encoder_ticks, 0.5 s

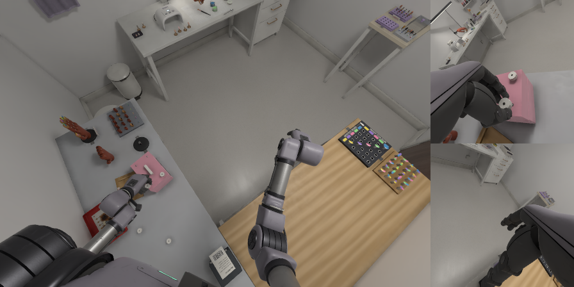R joints 20 -12 81 -12 -64 2, 597 -185 315, 0 0 -100, 100 0 0, 96, tips 15 -12 123, 26 105 124, 5 106 125, -16 106 122, -40 102 103. L joints -46 21 103 -1 -21 27, 188 383 166, -1 -1 -100, -99 -10 1, 16, tips 14 -29 124, 22 -60 126, 5 -59 125, -12 -43 55, -28 -40 51. Torso joints 745. Base. Camera 212 21 1052, 34 14 -93, 38 -93 0
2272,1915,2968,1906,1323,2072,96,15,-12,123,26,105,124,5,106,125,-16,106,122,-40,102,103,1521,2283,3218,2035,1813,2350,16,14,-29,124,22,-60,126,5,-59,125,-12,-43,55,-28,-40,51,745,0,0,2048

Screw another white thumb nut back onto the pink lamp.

2273,1915,2967,1906,1323,2072,96,15,-12,123,26,105,124,5,106,125,-16,106,122,-40,102,103,1665,2150,3152,1670,1477,2979,1,16,-42,121,21,-52,123,5,-56,124,-12,-43,56,-27,-39,51,745,0,0,2048
